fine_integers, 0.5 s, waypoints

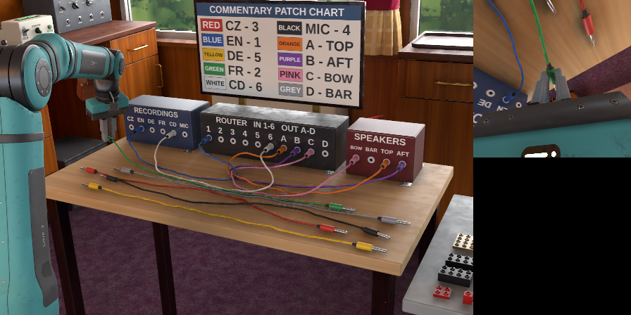R 599 492 80, 3 22 -98, -99 16 0, 12. Camera -293 -977 648, 64 68 -36, 71 -70 -5
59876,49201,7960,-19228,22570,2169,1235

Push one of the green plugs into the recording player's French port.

65770,44889,8414,-12361,26608,1310,0
